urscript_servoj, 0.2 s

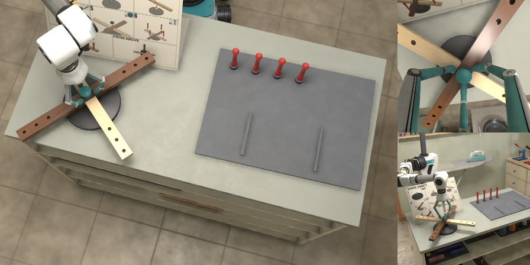R joints 97 42 -84 78 89 -98 2, 701 -312 94, 0 0 -100, 83 56 0, 43, tips 0 -28 199, 24 14 199, -24 14 199. Torso joints 282. Base. Camera 1248 9 1422, -29 0 -96, 4 100 -1
servoj([1.6926, 0.7339, -1.4611, 1.3645, 1.5605, -1.7041, 0.0359])
rq_move(192)
set_thumb([0.000, -0.028, 0.199])
set_index([0.024, 0.014, 0.199])
set_middle([-0.024, 0.014, 0.199])
set_torso([0.282])
set_base([0.000, 0.000, 0.0000])

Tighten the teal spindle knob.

servoj([1.6932, 0.7326, -1.4608, 1.3624, 1.5598, -1.7052, -0.5408])
rq_move(193)
set_thumb([0.000, -0.029, 0.199])
set_base([0.000, 0.000, -0.0002])
